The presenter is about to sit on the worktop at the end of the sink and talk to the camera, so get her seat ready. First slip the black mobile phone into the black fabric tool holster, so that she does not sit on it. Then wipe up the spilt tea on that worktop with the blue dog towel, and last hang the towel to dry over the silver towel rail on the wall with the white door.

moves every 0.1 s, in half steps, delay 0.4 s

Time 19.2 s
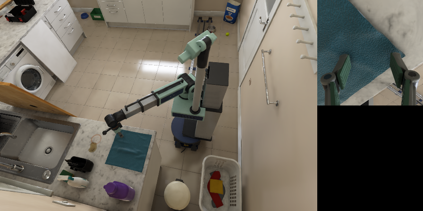C558 R385826387500600500446500584060e406771401

hold
hold
R500504500
R500504500501500498490
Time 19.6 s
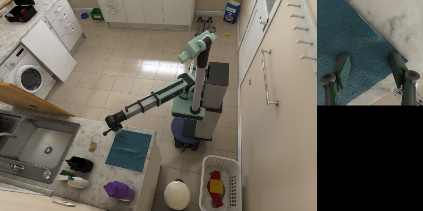C558 R385829387500600500446500584060e406775401

R500504500501500498490
R500504500500500500490
R500504500500500500490
R500506500500500500490
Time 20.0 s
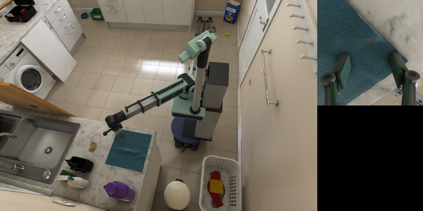C558 R385829387500600500446500584060e406775401

R500506500500500500490
R500506500500500500490
R500506500500500500490
R500506500501500498490
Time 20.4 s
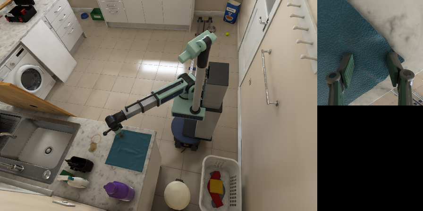C558 R385828387500600500446500584048e406774401

hold
R500506500501500498490
R500506500500500500490
R500506500500500500490
